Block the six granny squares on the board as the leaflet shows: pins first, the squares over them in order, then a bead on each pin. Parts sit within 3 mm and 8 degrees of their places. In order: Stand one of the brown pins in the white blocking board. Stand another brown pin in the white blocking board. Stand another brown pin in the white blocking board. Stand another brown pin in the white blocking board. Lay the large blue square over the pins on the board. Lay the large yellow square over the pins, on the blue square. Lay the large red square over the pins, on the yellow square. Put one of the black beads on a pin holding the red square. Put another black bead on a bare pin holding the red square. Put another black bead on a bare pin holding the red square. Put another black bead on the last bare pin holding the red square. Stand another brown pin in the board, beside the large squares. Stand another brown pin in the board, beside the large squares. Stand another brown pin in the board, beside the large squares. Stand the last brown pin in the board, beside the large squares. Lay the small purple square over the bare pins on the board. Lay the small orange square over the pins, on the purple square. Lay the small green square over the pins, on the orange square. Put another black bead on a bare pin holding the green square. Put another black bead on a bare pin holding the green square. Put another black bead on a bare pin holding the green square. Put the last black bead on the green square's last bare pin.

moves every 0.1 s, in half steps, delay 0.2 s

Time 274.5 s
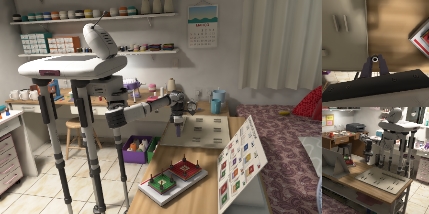C520 R518656560500600501500501400019e444603510

R465490394500534500500e421498501
R468490393500534500500e430494505
R465490394499534502500e439496506
R465490394497532501500e449500507
R465492394497532501500e456500507
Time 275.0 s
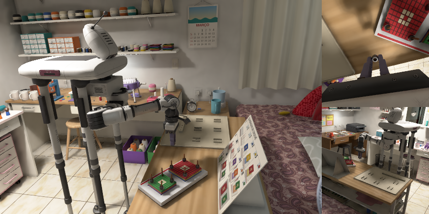C520 R509653532500600501469501405019e423604509

R465492394500532500500e462498508
R465494394500530500500e466500507
R465494394498528499500e473502506
R467498399498528499500e483502504
R473502417497522501500e488504502
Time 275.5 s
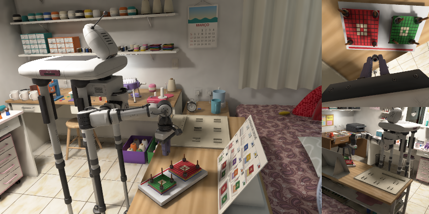C520 R500651503500600501444501417019e411604511

R480508439497516501500e496504500
R491506470e500500500
R498502490500502500500
hold
hold
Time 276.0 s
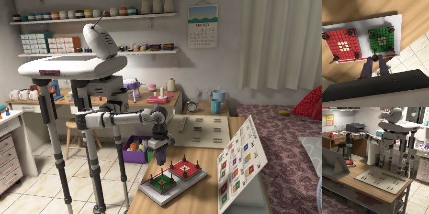C520 R495652487500600500432500427019e408605511

hold
R500500500
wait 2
R499512502
R498526506
R498530506
R498526504
R499524502
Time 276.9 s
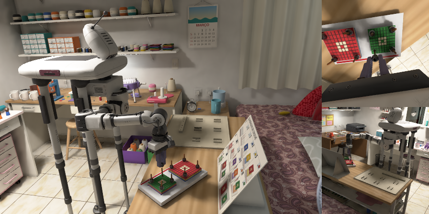C520 R494655488500600500432500427019e408606511

R500528500
R500536500
R500542500e501516498
R500536500e498510499
R500526500
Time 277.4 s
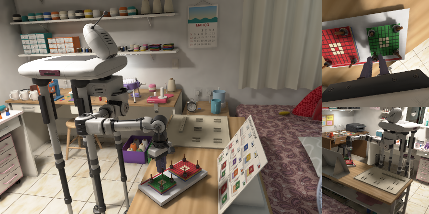C520 R494664488500600500432500427019e407611511

hold
hold
hold
R500500500500500500514
hold
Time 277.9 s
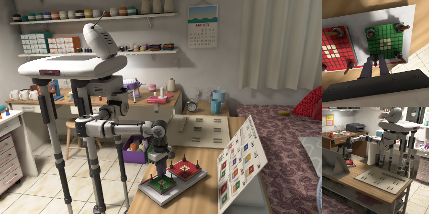C520 R494668488500600500432500427019e406613511

hold
hold
hold
hold
hold
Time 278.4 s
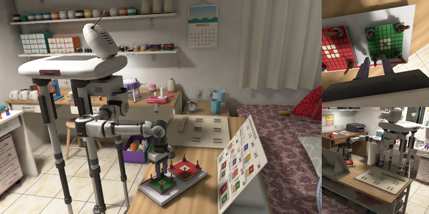C520 R494668488500600500432500427033e406613511

hold
R500478500
R500454500
R500434500
R504426500500502500500e509460504
R518416499500504500500e523450503
R534410497500506500500e539454499
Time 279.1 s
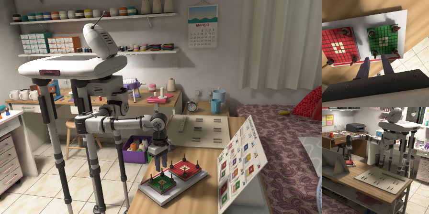C520 R494658488500600500432500427033e407609511

R551414498501510498500e555456498
R560430497501512498500
R553450499501510498500
R536468498500506500500
R518484499
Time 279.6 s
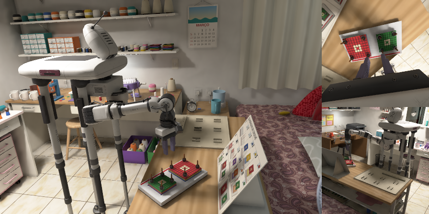C520 R506637487501600501427501432033e418598511

hold
hold
hold
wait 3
R486518481
R473536460
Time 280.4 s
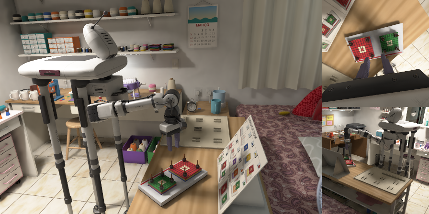C520 R509634487501600501425501434033e423596511

R462554440e476526496
R456562429e473528497
R452564425
R454562430
R464548448
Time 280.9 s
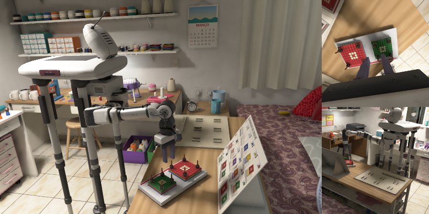C520 R502644476501600501425501434033e419601510

R477530466
R490514483
hold
hold
hold
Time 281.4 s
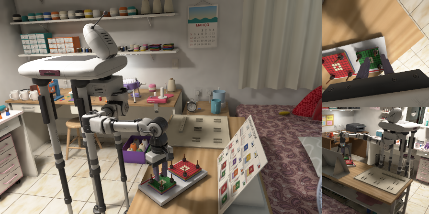C520 R494655464501600501425501434033e416608509

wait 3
R500514500
R500528500e498506499
R499534502
R501528503
R501516503
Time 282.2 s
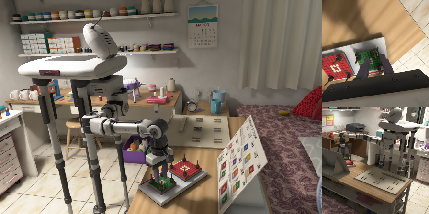C520 R494658464501600501425501434033e416609509

R500506500
hold
R500500500502500501474
hold
hold
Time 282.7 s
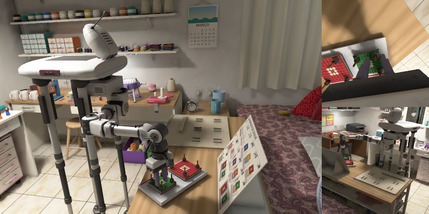C520 R494661464501600501425501434033e415610509

hold
hold
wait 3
R497500501
R496500505
R496500505
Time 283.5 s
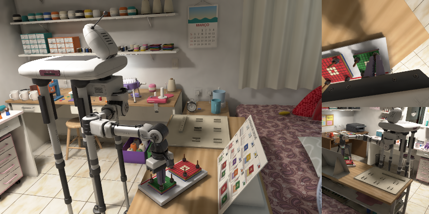C520 R494661464500600501425501434006e416610509

hold
hold
hold
R500500500500500500525
hold
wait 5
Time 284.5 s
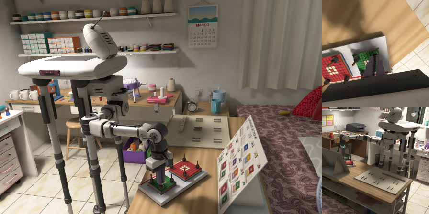C520 R494661465500600501425501434006e415610509

hold
hold
hold
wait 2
R500476500
R502448501
